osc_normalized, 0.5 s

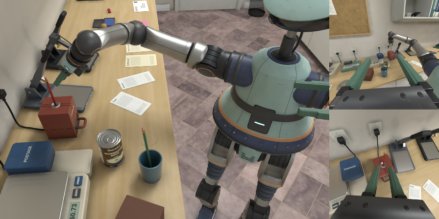R 383 -644 278, 6 -65 -76, -100 -10 0, 26. L 315 67 430, 24 -97 -7, -97 -24 5, 80. Camera 879 0 847, -64 -33 -69, -45 89 0

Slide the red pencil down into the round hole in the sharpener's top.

done
